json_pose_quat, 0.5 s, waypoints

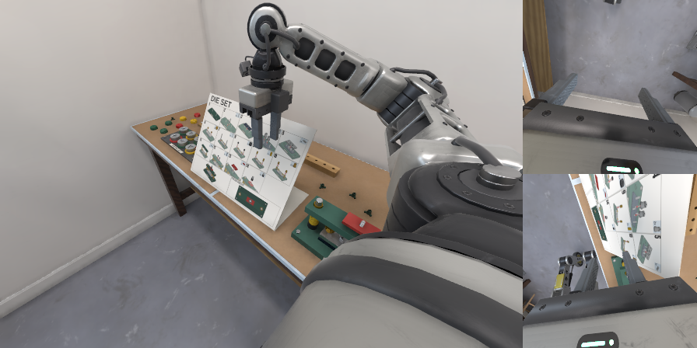R 371 -358 1041, 0 -1 -100, 0 -100 1, 45. L 449 187 1144, 0 0 -100, 0 100 0, 110. Base. Head -46 40. Camera 99 -61 1271, 53 -55 -64, -72 -70 0
{"right": {"position": [0.371, -0.358, 1.041], "rotation": [0.003, 1.000, 0.000, 0.000], "gripper": 0.045}, "left": {"position": [0.449, 0.187, 1.144], "rotation": [0.001, -0.001, 1.000, 0.000], "gripper": 0.110}, "base": [0.000, 0.000, 0.000], "head": [-0.800, 0.700]}

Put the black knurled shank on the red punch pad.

{"right": {"position": [0.371, -0.358, 1.040]}, "left": {"position": [0.450, 0.187, 1.144]}, "base": [0.159, 0.000, -0.001], "head": [-0.799, 0.700]}
